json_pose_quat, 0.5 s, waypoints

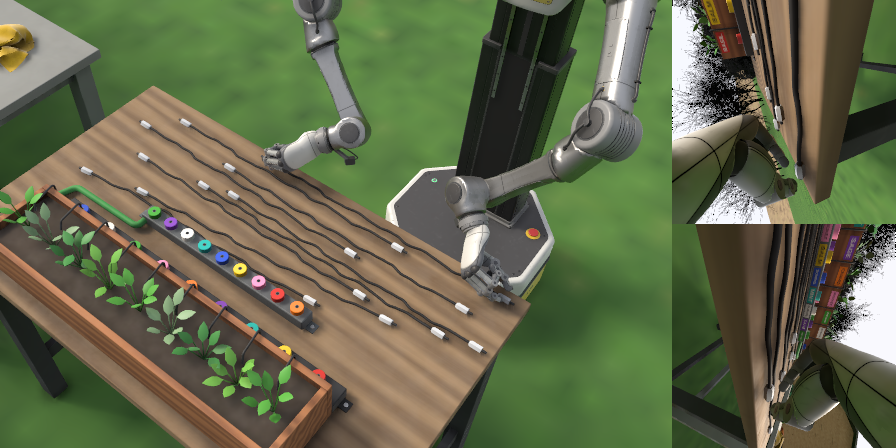R 589 -339 29, -3 -89 -45, 100 -2 -3, 9, tips 16 33 134, 17 68 136, 7 47 80, -11 44 72. L 592 332 30, -2 90 -44, -100 0 4, 9, tips 16 -33 134, 17 -68 135, 7 -47 81, -11 -43 71. Base. Camera 1549 577 1340, -52 -38 -77, -61 79 2
{"right": {"position": [0.589, -0.339, 0.029], "rotation": [0.359, 0.600, 0.602, -0.384], "gripper": 0.009, "thumb": [0.016, 0.033, 0.134], "index": [0.017, 0.068, 0.136], "middle": [0.007, 0.047, 0.080], "ring": [-0.011, 0.044, 0.072]}, "left": {"position": [0.592, 0.332, 0.030], "rotation": [0.362, -0.593, 0.608, 0.384], "gripper": 0.009, "thumb": [0.016, -0.033, 0.134], "index": [0.017, -0.068, 0.135], "middle": [0.007, -0.047, 0.081], "ring": [-0.011, -0.043, 0.071]}, "base": [0.000, 0.000, 0.000]}

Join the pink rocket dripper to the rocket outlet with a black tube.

{"right": {"position": [0.590, -0.339, 0.008], "rotation": [0.361, 0.595, 0.606, -0.385], "thumb": [0.016, 0.032, 0.135], "index": [0.016, 0.068, 0.136], "middle": [0.007, 0.047, 0.081], "ring": [-0.011, 0.043, 0.072]}, "left": {"position": [0.592, 0.333, 0.009], "rotation": [0.361, -0.594, 0.609, 0.382], "index": [0.016, -0.069, 0.135], "ring": [-0.010, -0.043, 0.071]}}
